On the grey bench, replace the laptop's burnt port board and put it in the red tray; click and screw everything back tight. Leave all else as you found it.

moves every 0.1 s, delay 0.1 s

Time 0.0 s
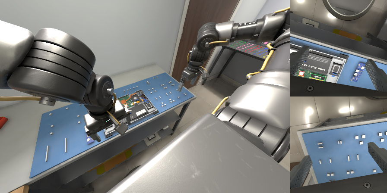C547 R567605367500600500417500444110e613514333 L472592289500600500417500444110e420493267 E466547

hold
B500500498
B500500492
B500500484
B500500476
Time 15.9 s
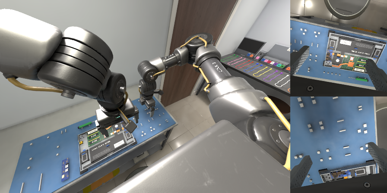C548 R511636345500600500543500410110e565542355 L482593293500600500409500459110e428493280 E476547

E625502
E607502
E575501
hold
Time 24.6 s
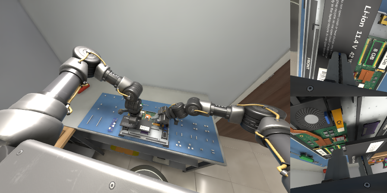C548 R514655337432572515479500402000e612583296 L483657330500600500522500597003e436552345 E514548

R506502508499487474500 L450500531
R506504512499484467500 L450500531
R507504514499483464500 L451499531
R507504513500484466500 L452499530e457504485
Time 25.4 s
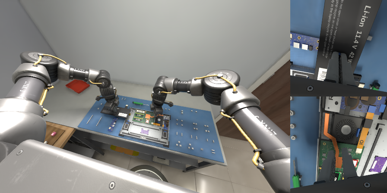C548 R520658345496600500518501402014e566559314 L443656355500600500522500597003e397552334 E514548

R496512502 L456501529e481507490
R498507500 L465510522e489511493
L477520514
R500500500 L490523507
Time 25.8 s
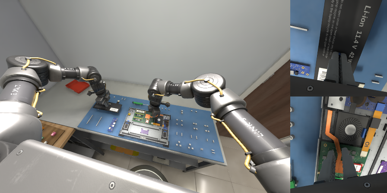C548 R518663346500600500519500402014e560563313 L424658366500600500522500598003e389555330 E514548

L498520502
L501512500
L501506499500500500510
L501502499
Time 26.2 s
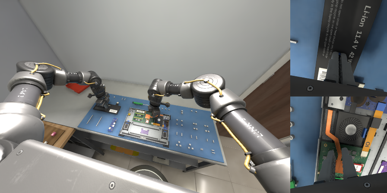C548 R518663346500600500519500402014e559563313 L421667368499600500522500597003e391560330 E514548

hold
hold
hold
L500500500
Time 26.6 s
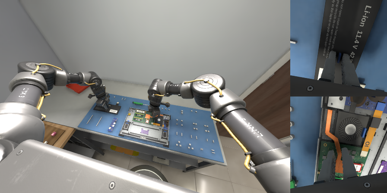C548 R518663346500600500519500402014e560563313 L422667368500600500522500598013e391560331 E514548

hold
hold
hold
R500503500 L501495500
R500507500 L501489499
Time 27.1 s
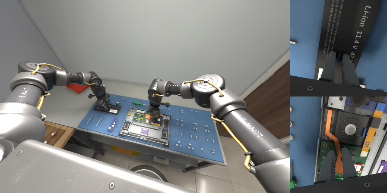C548 R518663346500600500519500402014e559563313 L422667368500600500522500597013e391560331 E514548

R500509499 L505479498500500499500
R500509499 L513475495500500497487
R500507500 L529480490499500494500
R500505500500500500486 L543491484498500492500
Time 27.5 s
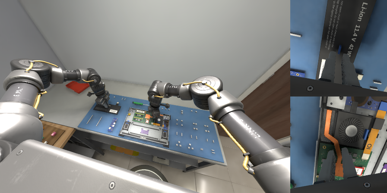C548 R518666346500600500519500402014e559565313 L424660367502600500522500597009e389556330 E514548

L552497482497500491500e511501507
Re499497500 L553498481497500491500
L553497481498500490500
L552497481498500490500
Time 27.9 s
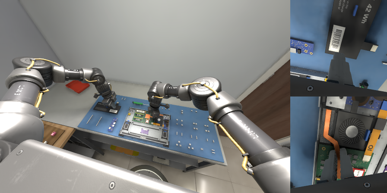C548 R518667346500600500519500402008e558566313 L444657360513599497522500597000e392556332 E514548

L552497481497500490500
L552497481497500490500
L552497482498500490500
L552497481498500490500e517510507
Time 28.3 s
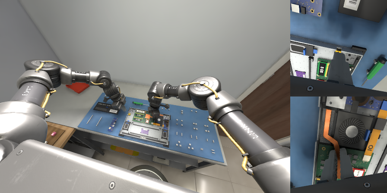C548 R518667346500600500519500402008e558565313 L466656353527596494522500598000e397560334 E514548

L552497481498500490500e519511507
L552497481498500490500e521512507
L551497482498500490500
L545500484498500491500
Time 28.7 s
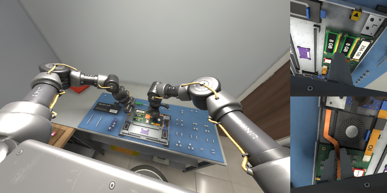C548 R518667346500600500519500402008e558566313 L488655345540591491522500598000e406565337 E514548

L531511489498500494500
L517520494499500497500
L506521497
L501515499
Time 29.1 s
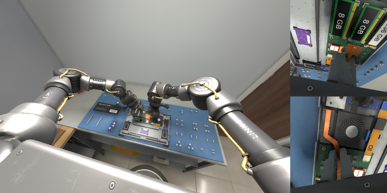C548 R518667346500600500519500402008e558565313 L501659340548587489522500598000e412572338 E514548

L500507501
L500502500
L500500500
hold
hold
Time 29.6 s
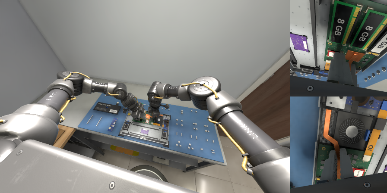C548 R518667346500600500519500402008e558565313 L502663340548587489522500598000e413575338 E514548

L500504500
L500508500
L499510499
L499508500500500499500
L500507500
